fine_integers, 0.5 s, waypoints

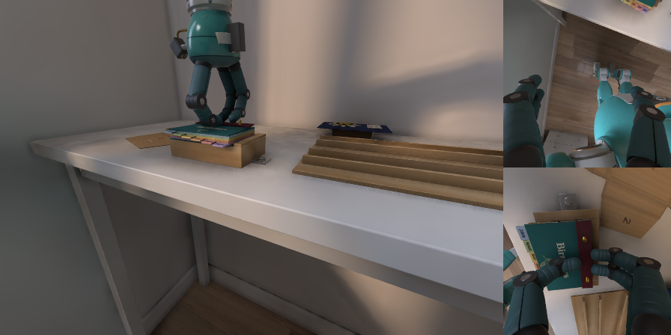R 490 136 46, 9 -3 -100, 96 -25 10, 12, tips 0 -17 129, 12 13 130, -12 13 130. L 261 252 204, 0 0 -100, 0 -100 0, 126, tips 0 75 145, 12 -74 147, -12 -74 147. Base. Camera 185 20 92, 91 20 -35, 22 -98 0
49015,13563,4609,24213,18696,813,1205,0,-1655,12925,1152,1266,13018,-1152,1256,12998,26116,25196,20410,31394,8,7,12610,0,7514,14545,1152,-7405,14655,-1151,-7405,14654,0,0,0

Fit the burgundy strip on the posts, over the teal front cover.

49015,13563,4409,24107,18710,757,2073,0,-2146,12962,1152,1773,13044,-1152,1767,13029,26047,25149,20391,31391,11,5,12610,0,7514,14545,1151,-7405,14655,-1152,-7405,14655,-5,-10,0
